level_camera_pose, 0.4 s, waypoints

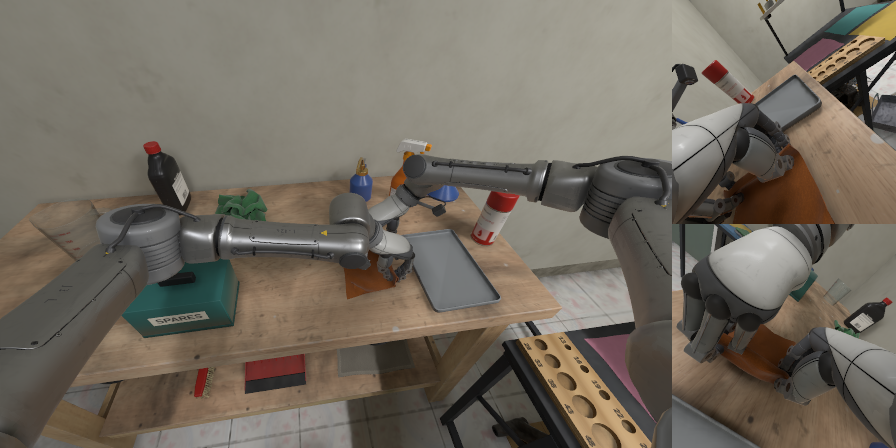R 116 552 523, -3 100 -1, -98 -3 -21, 0, tips 18 46 132, 25 62 135, 6 61 134, -12 47 60. L 140 551 413, 3 100 0, -98 3 -21, 1, tips 18 -45 132, 25 -62 135, 7 -62 135, -11 -46 61. Base. Head -8 42. Camera 738, 0 67 74, 100 0 0
R529638381497600499402497479000t500500500i500500500m500500500r500500500 L535638353503600500402503479001t500500500i500500500m500500500r500500500 B500500500 E500500

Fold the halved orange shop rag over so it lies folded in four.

R529638381498600499402498479000t499504498i500496499m500498499r500499502 L535638353502600500402502479000t499495498i500504499m499502498r500501502 B499500500
